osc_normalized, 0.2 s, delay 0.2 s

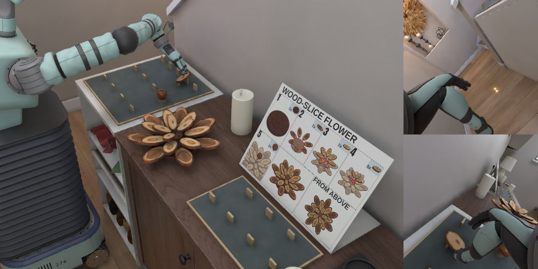R 661 -153 906, 33 3 -94, 2 -100 -3, 57, tips 13 4 105, 18 74 106, 4 74 105. L 179 492 808, 0 0 -100, -100 0 0, 81, tips 13 10 103, 18 -89 104, 3 -90 105. Base. Camera -70 -1558 1816, 40 68 -62, 86 -51 -1

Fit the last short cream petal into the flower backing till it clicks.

[0.035, 0.002, -0.109, -0.028, -0.015, 0.000, -0.25, -0.001, 0.021, 0.000, 0.000, -0.031, 0.001, 0.000, -0.033, -0.002, 0.000, 0.000, 0.000, 0.000, 0.000, 0.000, -1.00, 0.000, 0.000, 0.000, 0.000, 0.000, 0.000, 0.000, 0.000, 0.000, 0.000, 0.000, 0.000]
